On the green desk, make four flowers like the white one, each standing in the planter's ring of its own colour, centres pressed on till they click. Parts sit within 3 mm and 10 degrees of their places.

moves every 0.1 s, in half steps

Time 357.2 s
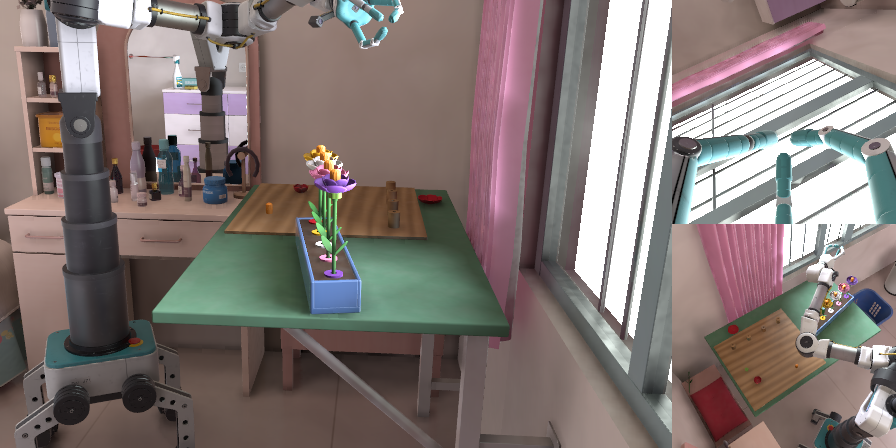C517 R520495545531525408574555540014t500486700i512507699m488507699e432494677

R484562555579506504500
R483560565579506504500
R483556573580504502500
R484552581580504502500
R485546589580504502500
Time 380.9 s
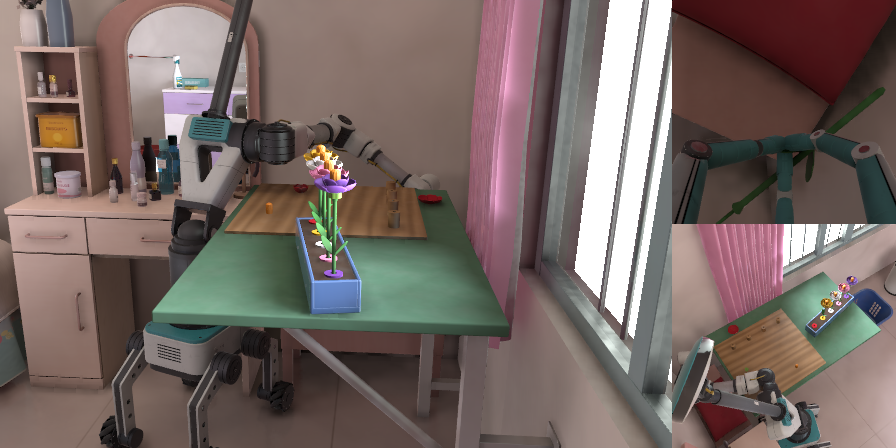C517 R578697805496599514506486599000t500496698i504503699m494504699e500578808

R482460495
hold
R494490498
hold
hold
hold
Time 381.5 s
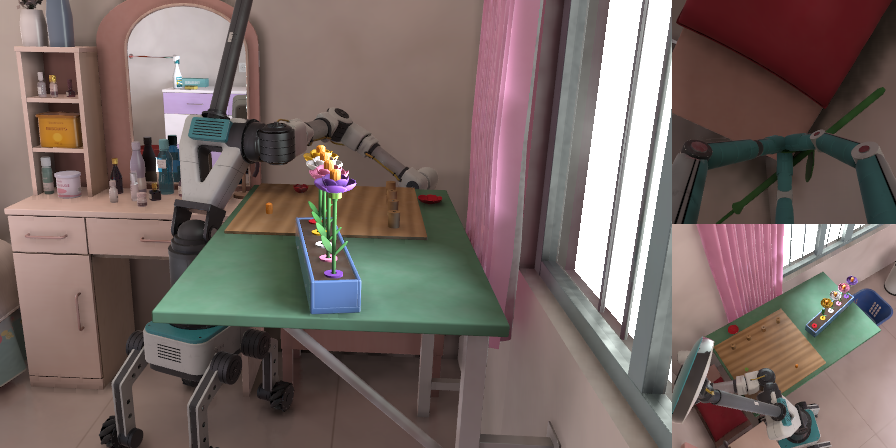C517 R576691804496599514506486599000t500496698i504503699m494504699e498574808

hold
R498490500
R498482500e501502492
R500470500502498500500e499494488
R500458500e497484480
R500448500e498474474
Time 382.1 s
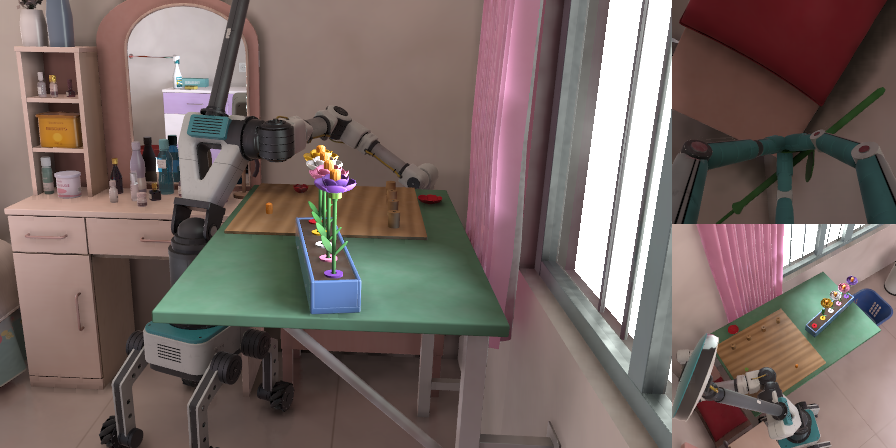C517 R576687805496599514505486599000t500496698i504503699m494504699e497572807

R498440502502500498500e496464470
R498430500e495456466
R498424500e495450464
R498422500e497448464
R498428498e499450464
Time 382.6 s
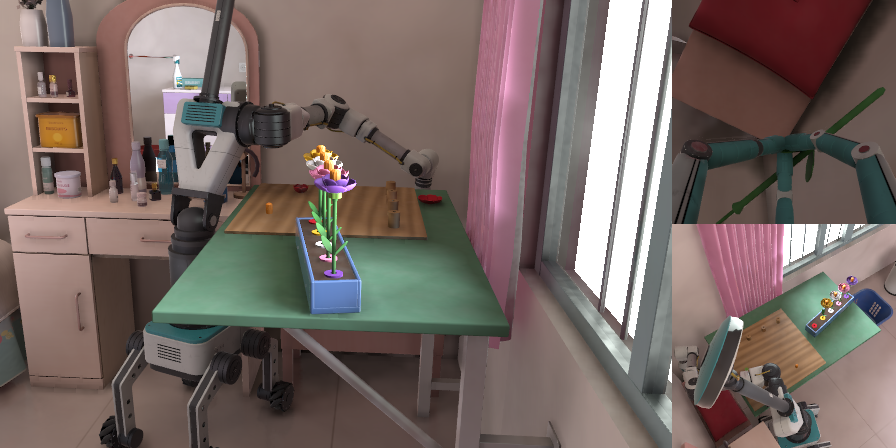C517 R576673805496599515505485599000t500496698i504503699m494504699e495562802

R498432498e501452464
R498438498e503454464
R498436498e503454464
R498436498e505454464
R498438498e505456464
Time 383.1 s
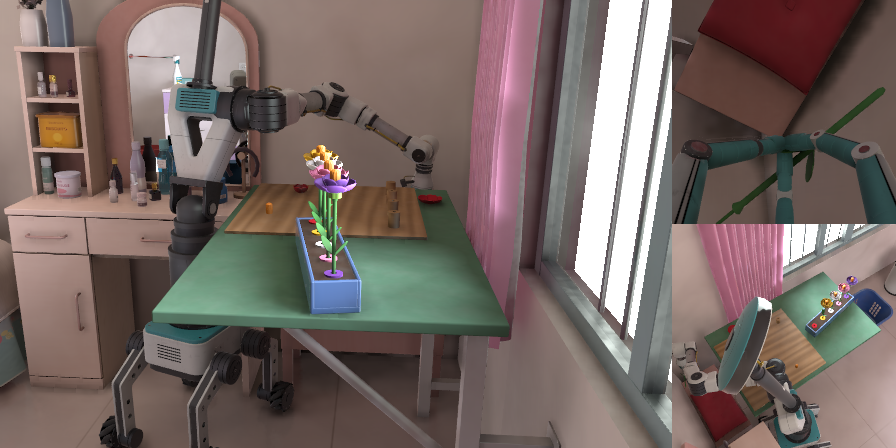C517 R576662805496599515505485599000t500496698i504503699m494504699e494551796

R498436500e505456464
R498436498e505454464
R498434498e505452464
R498436498e507454463
R496438498e507454465
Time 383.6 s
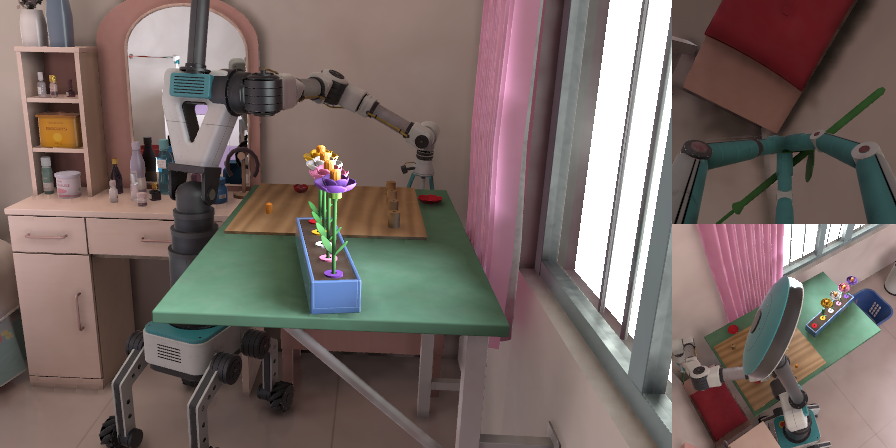C517 R576650805496599515505485599000t500496698i504503699m494504699e493540790

R496436498e507454465
R498434498e510452467
R498436498e510456467
R498438498e510456467
R496440498e510458469
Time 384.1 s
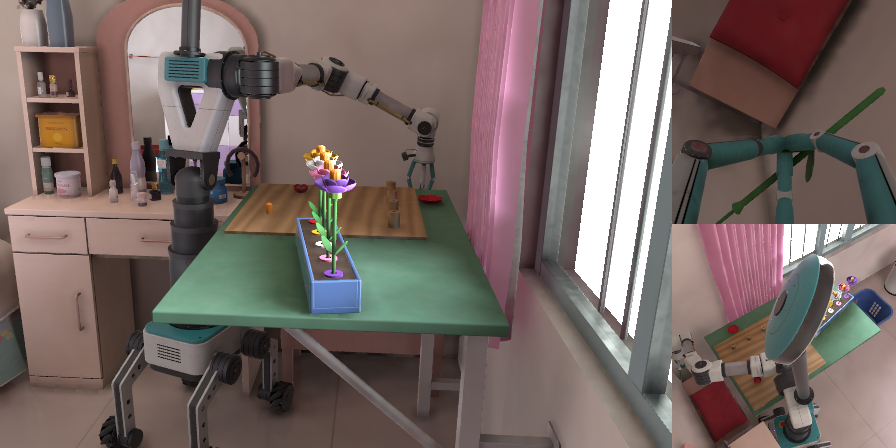C517 R576638805496599515505485599000t500496698i504503699m494504699e493530784

R496436500500500500500e510454469
R496436498e512454471
R498438498e512456471
R498440496e512456473
R498438498e512456475
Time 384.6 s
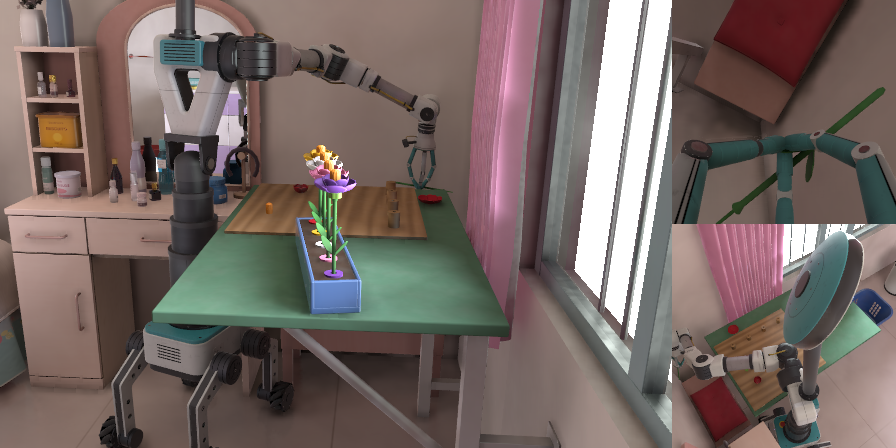C517 R576627805496599515505485599000t500496698i504503699m494504699e493520780

R496440498e510456475
R496436498500500500500e510456477
R496436498e510456477
R496438498498500500500e512456477
R496442498e512458477
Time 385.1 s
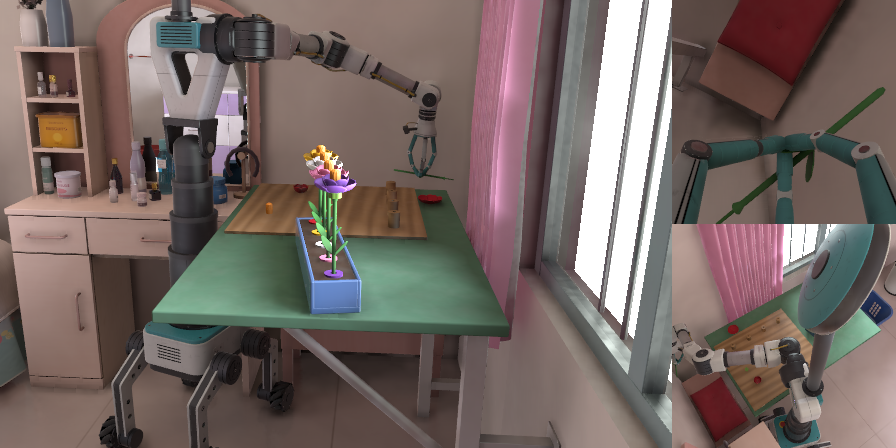C517 R576616805496599514505486599000t500496698i504503699m494504699e493510776

R496452498e514464479
R498460498e513474481
R498472498
hold
hold
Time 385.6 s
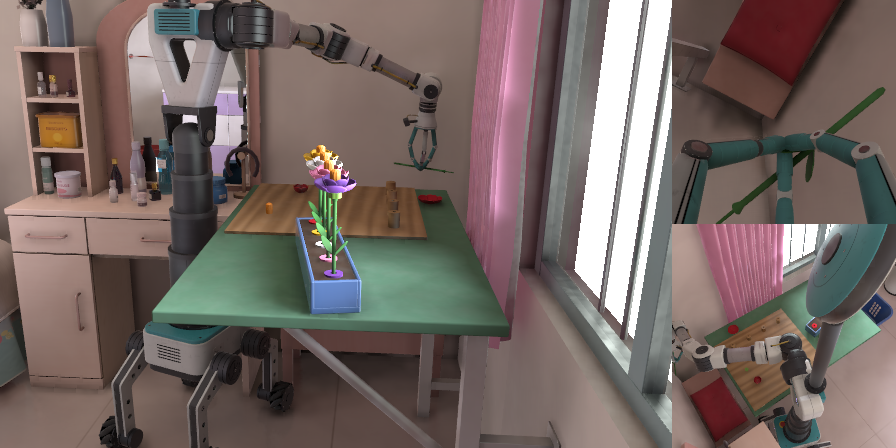C517 R576610804496599514505486599000t500496698i504503699m494504699e494504774

hold
hold
B494500501
B482501503
B468503506
B455505508
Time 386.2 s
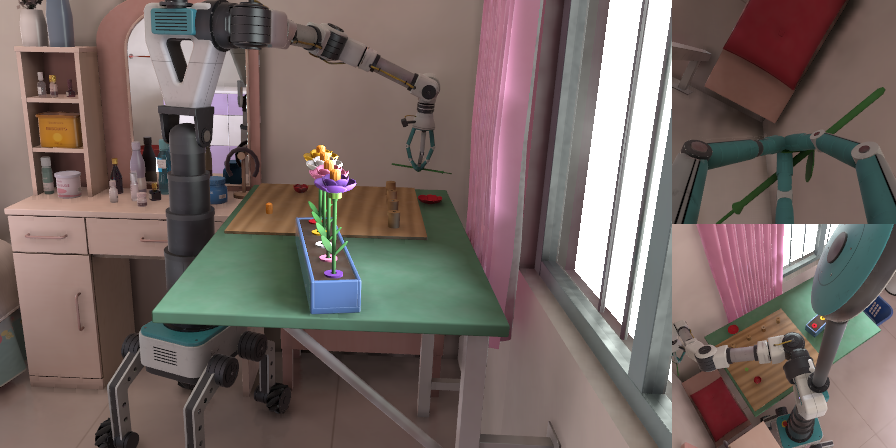C517 R572610800495599514504487599000t500496698i504503699m494504699e490504770

B445506510
B438506511
B437505511
R498496498 B441505511
B448504509
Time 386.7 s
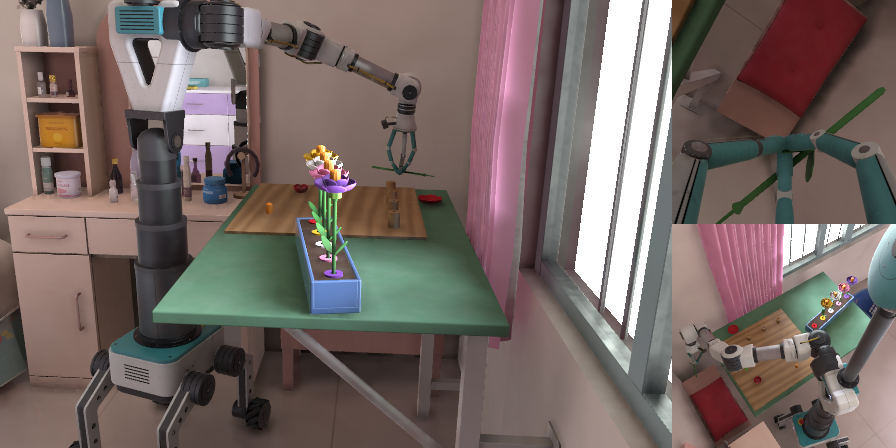C517 R553609780495599514501486599000t500496698i504503699m494504699e473504747

B459504507
B473502505
B488502502
B495507502
B493518503
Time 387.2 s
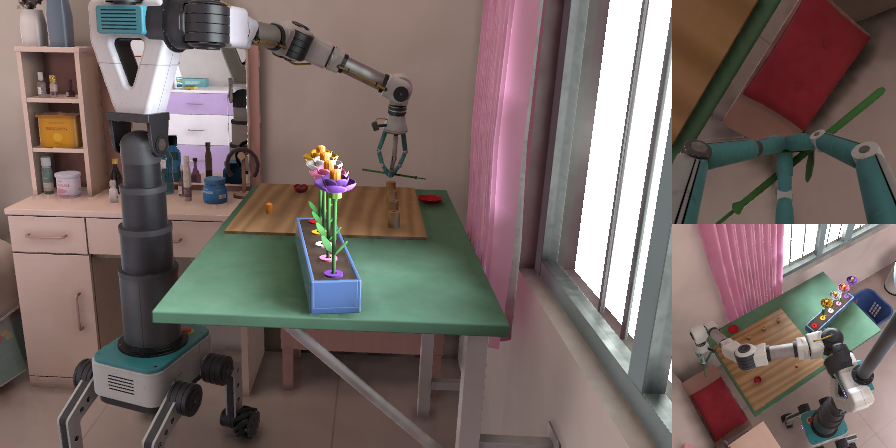C517 R546610772495599514499486599000t500496698i504503699m494504699e466504737

B487531506
B482543508
B478553510
B475558511
B473560511
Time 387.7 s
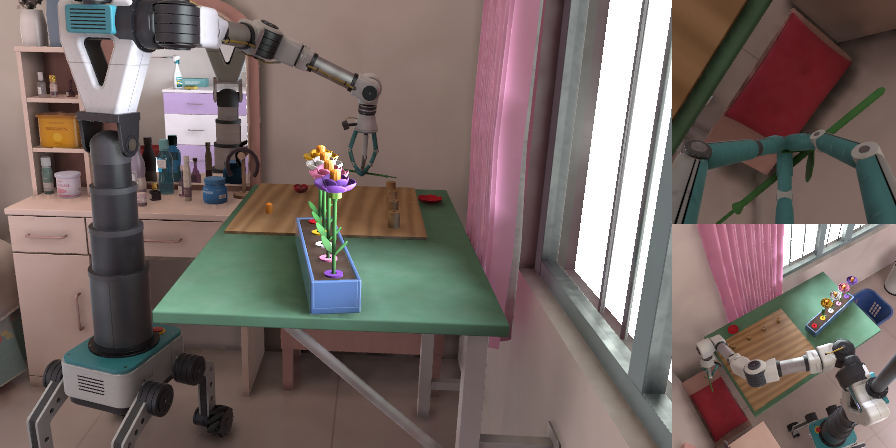C517 R518610777494599513496486599000t500496698i504503699m494504699e437502740

B474558511
B476553511
B479546510
B483537507
B488525505
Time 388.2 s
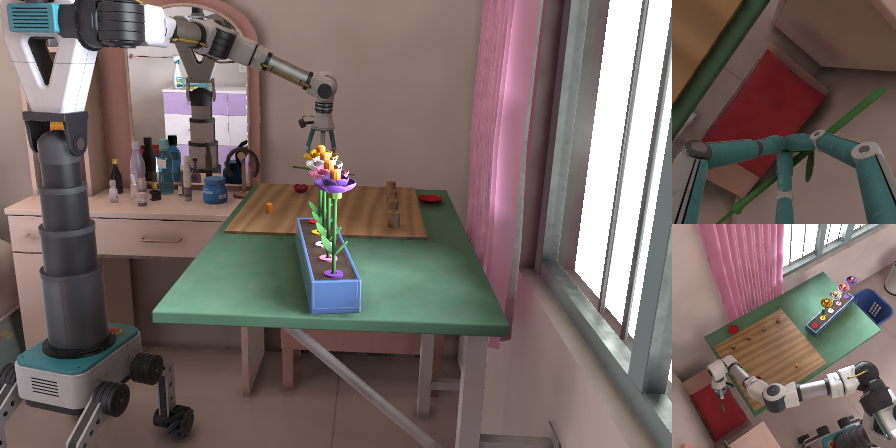C517 R487609780494599513493487599000t500496698i504503699m494504699e409504739

B494512503
hold
hold
hold
hold
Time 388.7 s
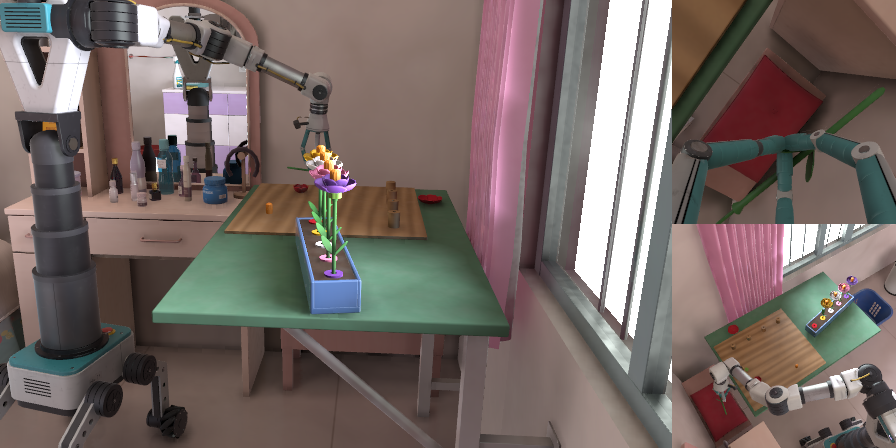C517 R483610779494599513492486599000t500496698i504503699m494504699e406504738

hold
hold
hold
hold
hold
